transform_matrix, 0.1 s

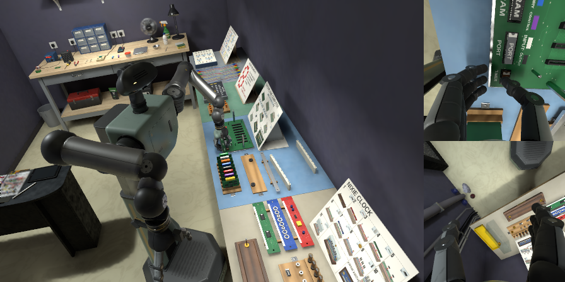R 428 -525 450, 0 0 -100, 0 100 0, 126, tips 0 -75 145, 23 74 147, 0 74 147, -23 74 147. L 208 474 39, 3 2 -100, 88 46 4, 25, tips 0 22 146, 23 -21 147, 0 -21 147, -23 -21 147. Base. Camera 789 -895 1188, -35 73 -59, 93 34 -13
right matrix: -1.000 0.000 -0.001 0.428 0.000 1.000 0.003 -0.525 0.001 0.003 -1.000 0.450; gripper: 0.126; thumb: 0.000 -0.075 0.145; index: 0.023 0.074 0.147; middle: 0.000 0.074 0.147; ring: -0.023 0.074 0.147
left matrix: -0.465 0.885 0.031 0.208 0.885 0.465 0.018 0.474 0.002 0.035 -0.999 0.039; gripper: 0.025; thumb: 0.000 0.022 0.146; index: 0.023 -0.021 0.147; middle: 0.000 -0.021 0.147; ring: -0.023 -0.021 0.147
base: 0.000 0.000 0.000

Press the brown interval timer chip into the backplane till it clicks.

right matrix: -1.000 0.000 -0.002 0.429 0.000 1.000 0.002 -0.523 0.002 0.002 -1.000 0.452
left matrix: -0.571 0.821 -0.001 0.230 0.821 0.571 -0.003 0.466 -0.002 -0.002 -1.000 0.048; gripper: 0.038; thumb: 0.000 0.034 0.149; index: 0.023 -0.022 0.147; middle: 0.000 -0.022 0.147; ring: -0.023 -0.022 0.147
base: 0.000 0.000 -0.001
